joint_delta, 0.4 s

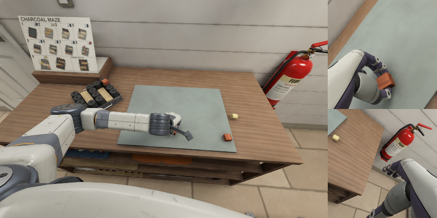R joints -28 60 64 120 77 -93 3, 360 -516 262, 0 0 -100, 100 0 0, 96, tips 15 -12 123, 21 106 124, 4 106 125, -13 107 122, -28 104 102. L joints 52 33 -84 122 21 -81 72, 440 32 30, 0 0 -100, -96 28 0, 27, tips 15 -24 125, 24 -67 126, 7 -66 125, -10 -40 66, -21 -39 59. Torso joints 665. Base. Head 12 52. Camera 124 16 599, 60 13 -79, 21 -98 0

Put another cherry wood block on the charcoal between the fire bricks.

L498500500498498503500484t501486497i499507499m499507498r500500497l500500498 B500500500
